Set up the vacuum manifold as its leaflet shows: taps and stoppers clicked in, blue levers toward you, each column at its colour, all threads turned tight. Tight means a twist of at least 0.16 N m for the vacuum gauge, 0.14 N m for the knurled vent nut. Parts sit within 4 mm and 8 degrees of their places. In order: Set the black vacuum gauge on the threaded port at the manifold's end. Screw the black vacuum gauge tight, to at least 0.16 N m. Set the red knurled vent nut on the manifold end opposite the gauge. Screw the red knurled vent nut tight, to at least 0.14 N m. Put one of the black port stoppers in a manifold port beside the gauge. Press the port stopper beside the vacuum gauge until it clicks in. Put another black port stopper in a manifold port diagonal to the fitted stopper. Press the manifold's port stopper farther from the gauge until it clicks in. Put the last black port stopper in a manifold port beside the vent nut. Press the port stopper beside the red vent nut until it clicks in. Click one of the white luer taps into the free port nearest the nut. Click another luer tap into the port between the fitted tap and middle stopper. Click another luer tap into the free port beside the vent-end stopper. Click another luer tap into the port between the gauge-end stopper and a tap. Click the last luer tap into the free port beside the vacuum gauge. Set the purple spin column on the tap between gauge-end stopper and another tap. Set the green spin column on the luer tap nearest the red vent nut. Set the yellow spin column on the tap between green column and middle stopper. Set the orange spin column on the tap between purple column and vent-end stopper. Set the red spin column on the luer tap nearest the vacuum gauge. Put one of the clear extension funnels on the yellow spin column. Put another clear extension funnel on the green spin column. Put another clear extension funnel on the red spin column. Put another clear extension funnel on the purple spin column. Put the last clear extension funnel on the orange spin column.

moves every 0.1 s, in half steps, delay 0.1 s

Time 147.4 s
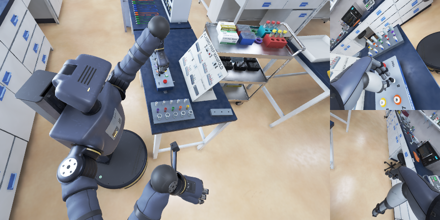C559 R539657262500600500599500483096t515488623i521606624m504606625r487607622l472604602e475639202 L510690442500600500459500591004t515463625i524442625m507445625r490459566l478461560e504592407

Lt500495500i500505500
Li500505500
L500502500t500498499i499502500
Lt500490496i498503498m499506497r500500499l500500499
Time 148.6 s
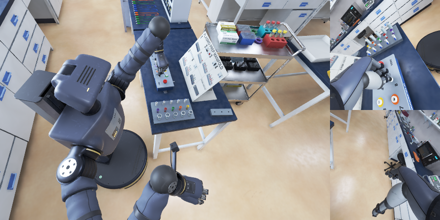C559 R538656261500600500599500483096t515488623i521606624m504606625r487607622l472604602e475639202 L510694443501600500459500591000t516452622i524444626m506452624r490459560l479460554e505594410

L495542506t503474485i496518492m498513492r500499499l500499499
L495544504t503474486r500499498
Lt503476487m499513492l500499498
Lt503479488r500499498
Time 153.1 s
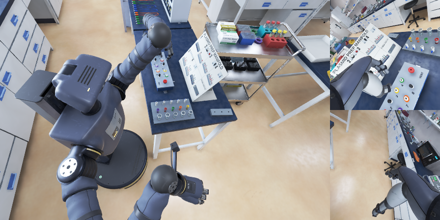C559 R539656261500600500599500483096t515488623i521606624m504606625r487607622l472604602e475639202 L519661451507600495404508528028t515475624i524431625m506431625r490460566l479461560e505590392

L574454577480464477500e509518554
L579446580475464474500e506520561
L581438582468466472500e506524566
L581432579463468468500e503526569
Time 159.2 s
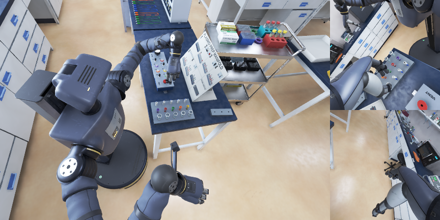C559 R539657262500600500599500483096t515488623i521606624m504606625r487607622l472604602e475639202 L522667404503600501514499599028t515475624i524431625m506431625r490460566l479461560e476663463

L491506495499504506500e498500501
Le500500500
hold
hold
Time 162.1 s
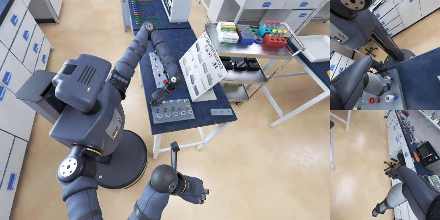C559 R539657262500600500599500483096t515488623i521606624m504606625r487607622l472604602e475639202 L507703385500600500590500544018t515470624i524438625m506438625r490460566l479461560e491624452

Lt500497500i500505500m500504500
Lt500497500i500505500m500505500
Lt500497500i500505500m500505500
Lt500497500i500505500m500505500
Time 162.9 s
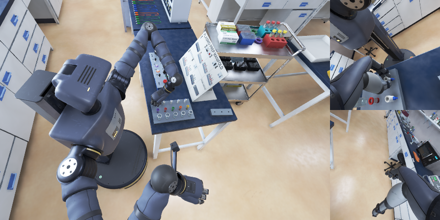C559 R539657261500600500599500483096t515488623i521606624m504606625r487607622l472604602e475639202 L507703385500600500590500544007t515467625i524446626m506445625r490460566l479461560e491624452

L500488500t501487496i498507498r500500497
L500476503500494500500i498508497r500500497l501499497
L505466516500470500500m500506497
L509462528500448500500r500500497l500500498
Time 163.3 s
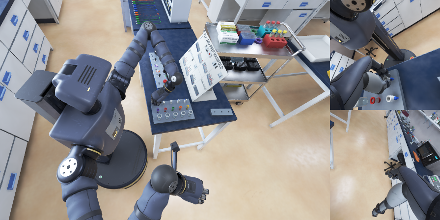C559 R539657261500600500599500483096t515488623i521606624m504606625r487607622l472604602e475639202 L507701385500600500589500546004t515465624i523446626m506446625r490460562l479461556e489624453

L508472530500448500500r500500497l500500498
L503484523501460502500
L503488518501468502500e468636527
L505490514500470500500r500499498l500499498e483680511
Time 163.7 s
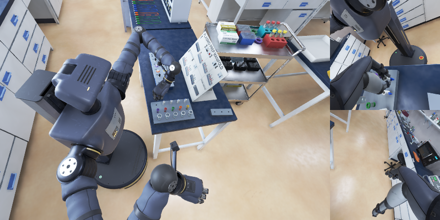C559 R538656262500600500599500483096t515488623i521606624m504606625r487607622l472604602e475639202 L508695391500600499568500573004t515465624i523446625m506446625r490460559l479460553e475640463

L506492518502468499500e490660493
L504492522503468500500e486610485
L505486526501456502500r499499499l500499499e475586484
L512478541500432500500
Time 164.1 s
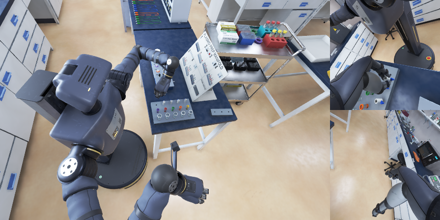C559 R539656262500600500599500483096t515488623i521606624m504606625r487607622l472604602e475639202 L510692395500600500546500589004t515465624i523446625m506446625r491459557l479459551e470677462

L518472562500412500500e445576482
L522470581501402502500r500498499e434538493
L524468593501406502500e434508503
L529468599503426500500e452494507
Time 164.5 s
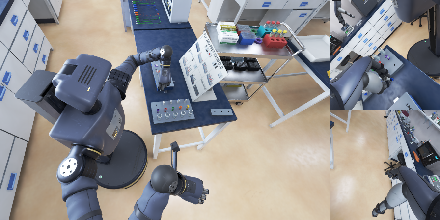C559 R539656262500600500599500483096t515488623i521606624m504606625r487607622l472604602e475639202 L513687407500600499492501600004t515465624i523446625m506446625r490458556l478459551e460688459

L531470602503452500500e475478510
L532478607502478499500e481462515
L532490604502494499500e489460516
L528510592e497474510
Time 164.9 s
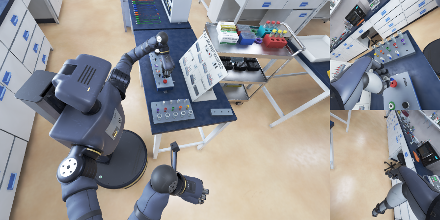C559 R539657262500600500599500483096t515488623i521606624m504606625r487607622l472604602e475639202 L520681432500600499453501588004t515465624i523446625m506446625r490457556l478459551e452683462

L524524570
L515528539
L507522515
L502512503
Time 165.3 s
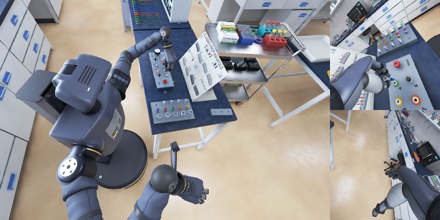C559 R539657262500600500599500483096t515488623i521606624m504606625r487607622l472604602e475639202 L523685445500600499453501588004t515465624i523446625m506446625r490457556l478459551e452682462

hold
hold
hold
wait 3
Lt500488496i499507497
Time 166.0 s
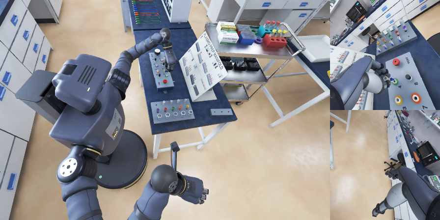C559 R539656262500600500599500483096t515488623i521606624m504606625r487607622l472604602e475639202 L524687445500600500454500589004t515465624i523446625m506446625r490457556l478459551e451682462

hold
hold
L498512497500494500500
L498522494500488500500
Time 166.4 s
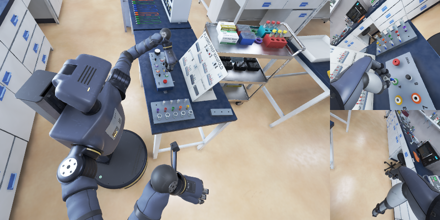C559 R539657262500600500599500483096t515488623i521606624m504606625r487607622l472604602e475639202 L524687445500600500453500588004t514465624i524447625m506446625r490457556l478459551e451682462

L498524497500490500500
L499518498
L500516500
L501512502
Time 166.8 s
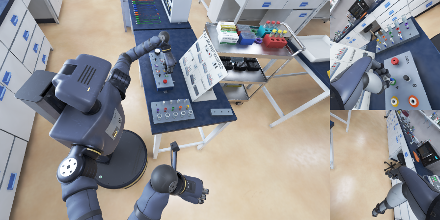C559 R539656262500600500599500483096t515488623i521606624m504606625r487607622l472604602e475639202 L523692444500600500448500586004t514465624i524447625m506446625r490457556l478459551e449686460

hold
hold
Lt502487496m500506498
hold
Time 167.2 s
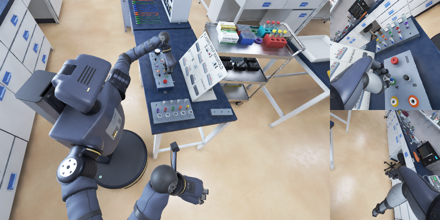C559 R538657261500600500599500483096t515488623i521606624m504606625r487607622l472604602e475639202 L523692444500600500449500586003t514465624i524447625m506446625r490457556l478459551e449686460

L498508501500498500500t503485495i498507498m500507497
L498512501500490500500t504481493i498509497m499509496
L498516504500484503500t503480492i498510496m499510495
L496522505500488503500
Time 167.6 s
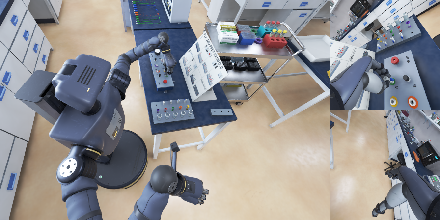C559 R538657261500600500599500483096t515488623i521606624m504606625r487607622l472604602e475639202 L523693444500600500443500582002t514464623i524447625m506446625r490457556l478459551e447687459

L496526505t503481493
L498526504
L499524506
hold
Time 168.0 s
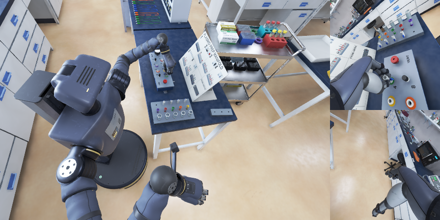C559 R538657261500600500599500483096t515488623i521606624m504606625r487607622l472604602e475639202 L523694445501600500442500581002t514463623i525447625m505446625r490457556l478459551e446688459

L498522504
hold
L498514501
L500506500
L500498497
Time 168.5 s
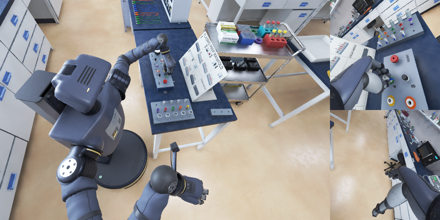C559 R538657261500600500599500483096t515488623i521606624m504606625r487607622l472604602e475640202 L523695445501600500442500581002t514463623i525447625m505446625r490457556l478459551e446688459

L500496497
L500498497500500500500
hold
hold
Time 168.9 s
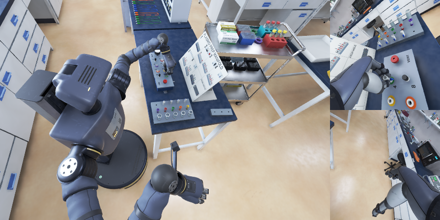C559 R539656262500600500599500483096t515488623i521606624m504606625r487607622l472604602e475639202 L523695445500600500441500581002t514463623i525447625m505446625r490457556l478459551e447688459

Lt502486495i497507497m500507496
Lt501495499i499502499m500503499
L500498500t500501500i500499500m500499500
Lt500502500i501498500m500498500
Lt500503500i500497500m500497500
Lt500504500i500496500m500496500
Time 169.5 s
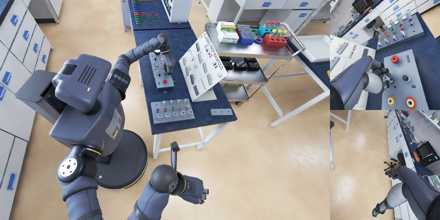C559 R539656262500600500599500483096t515488623i521606624m504606625r487607622l472604602e475639202 L523694445500600500442500581007t514466624i525444625m505444625r490457556l478459551e447688459

Lt501510500i500487500m500488500r500502504l500500503
Lt501507500i499489500r500501504l500501503
Lr500502507l501502506
Lt500501501m501498500l500501504
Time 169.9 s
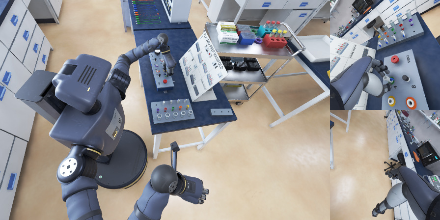C559 R539656262500600500599500483096t515488623i521606624m504606625r487607622l472604602e475639202 L523694445500600500442500581026t515474624i525433625m506433625r490459559l478459553e447688459

Lr500500504l500500503
Lr500500502l500500502
L500498500r500500502
L500490500
L499478496500502500500r500500502l501500501
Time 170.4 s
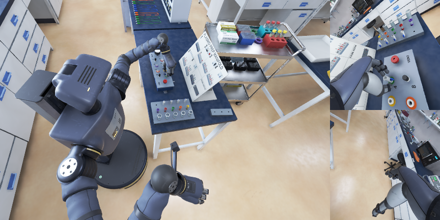C559 R539656262500600500599500483096t515488623i521606624m504606625r487607622l472604602e475639202 L523694445500600500442500581028t515475625i524432625m506432625r490459564l478460558e447688459

L498464481500514500500
L498454461500528500500
L496462432500546500500e531460517
L493480409500562500500e535454516
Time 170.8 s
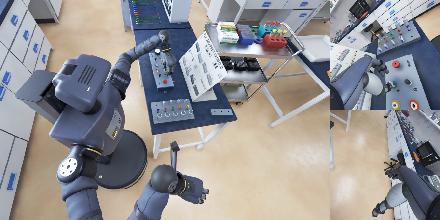C559 R539656262500600500599500483096t515488623i521606624m504606625r487607622l472604602e475639202 L523687441500600500450500587028t515474625i524432625m507432625r490459566l479460559e451684461

L492496398500572500500l500501501e541452514
L492506395498574501500e545444513
L492514395498572501500e551432511
L493520396499572498500e560418506
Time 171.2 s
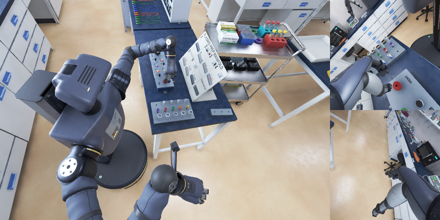C559 R539656262500600500599500483096t515488623i521606624m504606625r487607622l472604602e475639202 L522686417500600501504499600028t515474625i524432625m507432625r490459566l479461560e462669465

L492526398497572500500
L491530401498568501500
L492534415498560501500
L495534431497548500500
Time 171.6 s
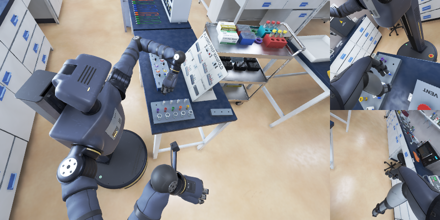C559 R539656262500600500599500483096t515488623i521606624m504606625r487607622l472604602e475639202 L520691396500600501553499585028t515474625i524432625m507432625r490459566l479461560e479646463

L496530455497530500500e550458477
L497522477497516500500e529484485
L500512493
L500504497499502498500
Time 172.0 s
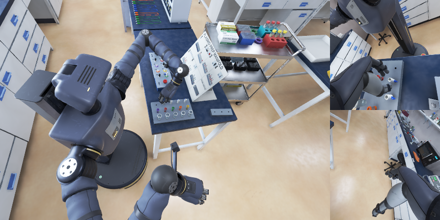C559 R539657261500600500599500483096t515488623i521606624m504606625r487607622l472604602e475639202 L519696388499600500569500573028t515474625i524432625m507432625r490459566l479461560e486640459

hold
L500500500
L500502500t500494500i500504500m500504500
L500514500i500505500m500505500
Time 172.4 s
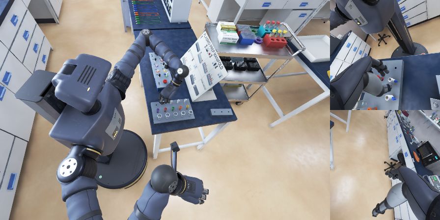C559 R539657261500600500599500483096t515488623i521606624m504606625r487607622l472604602e475639202 L520697387500600500569500572027t515474625i524432625m507432625r490459566l479461560e486639459

L498526501t500494500i500505500m500505500
L498526501t500494500i500505500m500505500
L500522500t500495500i500505500m500505500
L500514500t500495500i500505500m500505500
